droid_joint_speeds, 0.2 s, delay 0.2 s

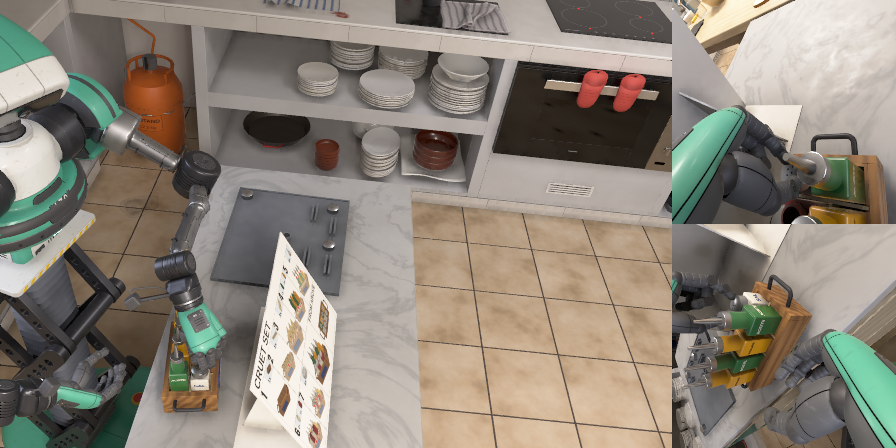R joints -51 67 23 126 121 -37 52, 321 -194 140, -2 100 -7, 68 -4 -73, 30, tips 15 24 125, 21 70 125, 4 69 125, -12 70 122, -28 72 109. L joints 67 12 -77 90 41 -69 43, 481 -123 124, -1 1 -100, -83 55 1, 5, tips 16 -32 124, 16 -61 124, 7 -44 72, -10 -40 63, -21 -39 57. Torso joints 350. Base. Camera 917 -818 1232, -19 73 -66, 94 32 9

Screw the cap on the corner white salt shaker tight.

[-0.04, -0.01, 0.05, 0.03, -0.02, 0.00, 0.03, 0.68, 0.000, 0.000, 0.000, 0.000, 0.000, 0.000, 0.000, 0.000, 0.000, 0.000, 0.000, 0.000, 0.000, 0.000, 0.000, 0.23, -0.19, -0.05, -0.77, 1.76, -0.07, -2.70, 0.85, 0.000, 0.000, 0.000, 0.000, 0.000, 0.000, 0.000, 0.000, 0.000, 0.000, 0.000, 0.000, 0.000, 0.000, 0.000, -0.006, 0.000, 0.000, 0.00]
